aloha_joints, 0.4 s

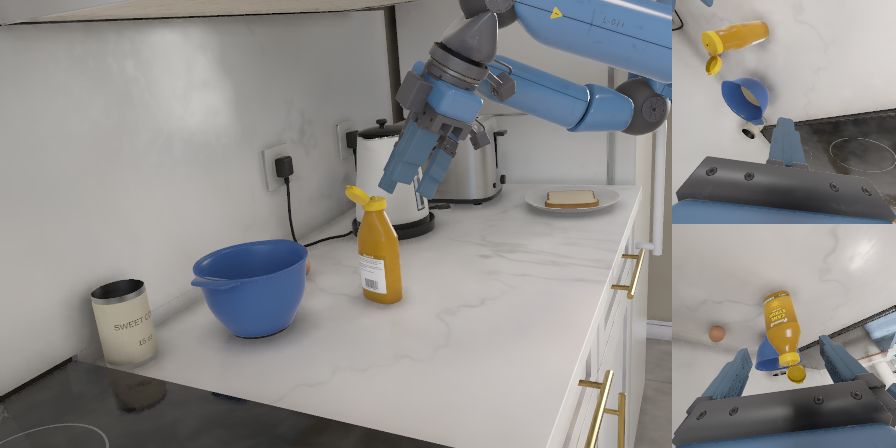R joints 10 18 97 18 -81 -21, 657 -248 173, 59 21 -78, -26 96 7, 94. L joints -17 47 66 10 -82 24, 744 -28 248, 42 -31 -85, -2 94 -35, 0. Torso joints 817. Camera 1008 679 408, -23 -93 -28, -96 27 -11
[-0.295, 0.813, 1.144, 0.181, -1.437, 0.414, 0.00, 0.178, 0.319, 1.696, 0.322, -1.409, -0.368, 1.00, 0.817]

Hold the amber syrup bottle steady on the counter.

[-0.419, 0.858, 0.962, 0.164, -1.051, 0.534, 0.00, 0.281, 0.170, 1.693, 0.610, -1.121, -0.687, 1.00, 0.817]
